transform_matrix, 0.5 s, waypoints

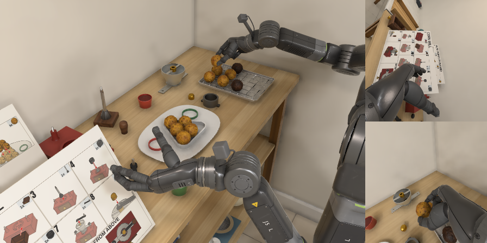R 602 -295 136, 53 48 -70, 62 -78 -7, 25, tips 15 18 124, 15 72 125, 7 43 64, -10 41 57, -21 41 52. L 433 386 270, 97 -20 14, -24 -90 37, 96, tips 15 12 123, 21 -106 124, 4 -106 125, -13 -107 122, -28 -104 102. Base. Camera 45 801 772, 44 -66 -61, -84 -54 -1
right matrix: 0.586 0.616 0.526 0.602 0.397 -0.785 0.476 -0.295 0.706 -0.070 -0.705 0.136; gripper: 0.025; thumb: 0.015 0.018 0.124; index: 0.015 0.072 0.125; middle: 0.007 0.043 0.064; ring: -0.010 0.041 0.057; little: -0.021 0.041 0.052
left matrix: -0.053 -0.242 0.969 0.433 0.396 -0.896 -0.202 0.386 0.917 0.373 0.143 0.270; gripper: 0.096; thumb: 0.015 0.012 0.123; index: 0.021 -0.106 0.124; middle: 0.004 -0.106 0.125; ring: -0.013 -0.107 0.122; little: -0.028 -0.104 0.102
base: 0.000 0.000 0.000

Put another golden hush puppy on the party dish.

right matrix: 0.498 0.702 0.509 0.565 0.450 -0.711 0.540 -0.169 0.741 -0.040 -0.670 0.122; gripper: 0.010; thumb: 0.016 0.030 0.122; index: 0.016 0.061 0.123; middle: 0.007 0.044 0.063; ring: -0.011 0.042 0.057; little: -0.022 0.042 0.051
left matrix: -0.053 -0.243 0.969 0.433 0.397 -0.895 -0.203 0.386 0.916 0.374 0.144 0.270
